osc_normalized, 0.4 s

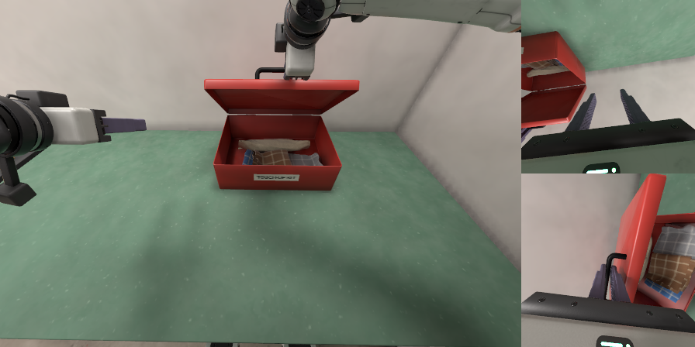R 669 -72 1128, 79 -1 -61, -61 1 -79, 12. L 502 296 1070, 86 -2 -50, 2 100 -1, 58. Base. Head 0 46. Camera 151 0 1281, 70 0 -72, 0 -100 0

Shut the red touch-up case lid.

[-0.134, 0.003, -0.121, -0.008, -0.085, -0.001, 0.85, -0.175, 0.162, -0.050, 0.005, 0.204, -0.013, 0.03, 0.000, 0.000, 0.000, 0.000, 0.000]
